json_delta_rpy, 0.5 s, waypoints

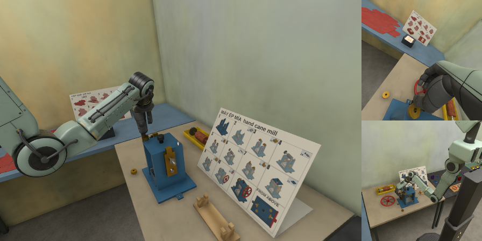R 497 221 207, -1 0 -100, 29 96 0, 30, tips 24 35 147, 31 85 150, 8 85 149, -13 49 80. Base. Camera 261 -510 553, 47 79 -38, 83 -54 -10

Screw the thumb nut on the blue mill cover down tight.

{"arm": {"position": {"x": 2.4, "y": -29.6, "z": -1.6}, "rotation": {"roll": 0.1, "pitch": -0.2, "yaw": 0.4}, "grip": 0.35, "thumb": {"thumb_x": -9.7, "thumb_y": -10.9, "thumb_z": 2.3}, "index": {"index_x": -0.3, "index_y": 0.7, "index_z": 0.0}, "middle": {"middle_x": 0.0, "middle_y": -0.1, "middle_z": 0.0}, "ring": {"ring_x": 0.0, "ring_y": -0.6, "ring_z": -0.5}}, "base": {"forward": 0.3, "left": 0.0, "turn_left": 0.0}}
